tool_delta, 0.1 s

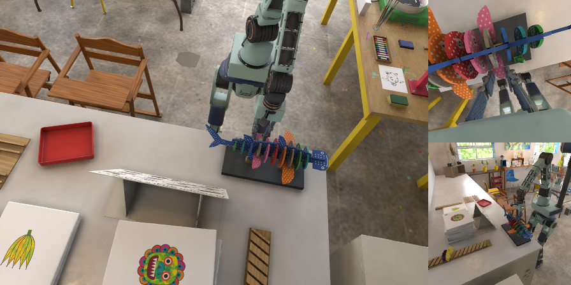R 264 969 681, -1 100 -4, -99 -1 17, 29. Base. Camera 1100, 7 83 55, 100 -9 0

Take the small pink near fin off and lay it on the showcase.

R497500500500500500489 B500500500
